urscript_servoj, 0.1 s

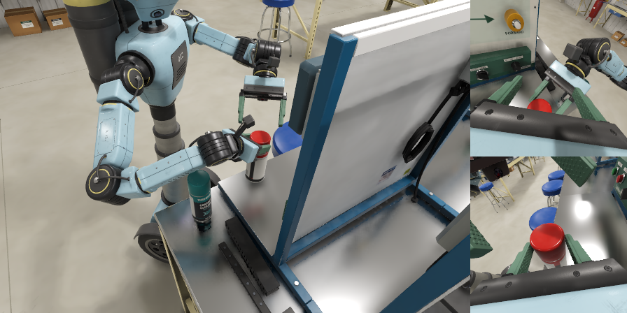R joints 23 62 -7 111 -72 66 -38, 450 -272 208, 39 78 -48, 89 -45 -1, 64. L joints 80 -13 -58 69 -104 60 -10, 455 -282 300, 11 -84 -53, -99 -13 0, 100. Torso joints 324. Camera 530 -920 793, -16 69 -71, 97 24 2
servoj([0.4033, 1.0791, -0.1230, 1.9392, -1.2606, 1.1526, -0.6646]) # right
rq_move(107) # right
servoj([1.3975, -0.2250, -1.0038, 1.1978, -1.8204, 1.0543, -0.1814]) # left
rq_move(23) # left
set_torso([0.324])

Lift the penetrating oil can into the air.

servoj([0.3790, 1.0737, -0.1192, 1.9367, -1.2636, 1.1411, -0.6841]) # right
rq_move(127) # right
servoj([1.3974, -0.2241, -1.0037, 1.1994, -1.8204, 1.0545, -0.1805]) # left
